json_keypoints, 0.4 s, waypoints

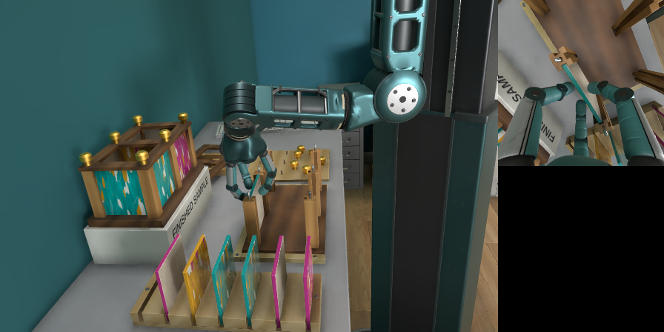R 198 -257 117, -17 -6 -98, 46 88 -14, 27, tips 0 -22 153, 18 11 153, -19 11 152. Base. Camera 747 324 525, -63 -67 -40, -69 72 -11
{"arm": {"points": [218.5, -249.4, 234.9, 186.7, -277.4, 120.2, 208.4, -236.3, 113.7], "thumb": [0.0, -21.8, 152.6], "index": [18.2, 10.5, 152.6], "middle": [-19.4, 11.2, 152.5]}, "base": [0.0, 0.0, 0.000]}

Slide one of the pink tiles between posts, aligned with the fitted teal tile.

{"arm": {"points": [224.6, -248.7, 267.1, 194.2, -274.9, 151.8, 214.7, -236.1, 146.1], "thumb": [0.0, -20.5, 153.1], "index": [18.0, 10.3, 153.1], "middle": [-17.4, 10.2, 152.5]}, "base": [0.2, 0.0, 0.000]}
